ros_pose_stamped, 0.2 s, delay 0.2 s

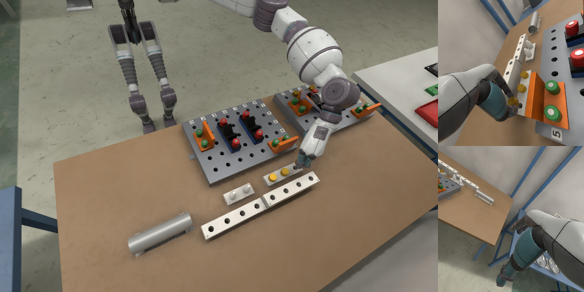R 543 -404 315, 0 0 -100, 100 0 0, 119, tips 21 -14 152, 30 130 154, 6 130 155. L 1002 407 70, 13 6 -99, -64 77 -4, 10, tips 21 -36 153, 23 -78 155, 9 -54 84. Base. Camera 1169 -41 674, -45 27 -85, 38 92 9
right_pose: {position: {x: 0.5432, y: -0.4039, z: 0.3153}, orientation: {x: 0.707, y: 0.707, z: 0.000, w: 0.000}}
right_gripper: {position: 0.1190}
right_thumb: {thumb_x: 0.0213, thumb_y: -0.0136, thumb_z: 0.1519}
right_index: {index_x: 0.0299, index_y: 0.1296, index_z: 0.1536}
right_middle: {middle_x: 0.0058, middle_y: 0.1303, middle_z: 0.1545}
left_pose: {position: {x: 1.0023, y: 0.4072, z: 0.0704}, orientation: {x: -0.342, y: 0.937, z: 0.006, w: 0.072}}
left_gripper: {position: 0.0097}
left_thumb: {thumb_x: 0.0214, thumb_y: -0.0357, thumb_z: 0.1531}
left_index: {index_x: 0.0234, index_y: -0.0777, index_z: 0.1546}
left_middle: {middle_x: 0.0089, middle_y: -0.0538, middle_z: 0.0836}
base: {forward: 0.0000, left: 0.0000, turn_left: 0.000}

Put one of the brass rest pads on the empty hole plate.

right_pose: {position: {x: 0.5425, y: -0.4041, z: 0.3156}, orientation: {x: 0.707, y: 0.707, z: 0.001, w: 0.001}}
right_thumb: {thumb_x: 0.0212, thumb_y: -0.0135, thumb_z: 0.1519}
right_index: {index_x: 0.0300, index_y: 0.1295, index_z: 0.1536}
left_pose: {position: {x: 0.9530, y: 0.4072, z: 0.1532}, orientation: {x: -0.342, y: 0.937, z: 0.006, w: 0.072}}
left_gripper: {position: 0.0000}
left_thumb: {thumb_x: 0.0234, thumb_y: -0.0517, thumb_z: 0.1481}
left_index: {index_x: 0.0258, index_y: -0.0614, index_z: 0.1496}
left_middle: {middle_x: 0.0089, middle_y: -0.0538, middle_z: 0.0802}
base: {forward: 0.0000, left: 0.0001, turn_left: 0.000}
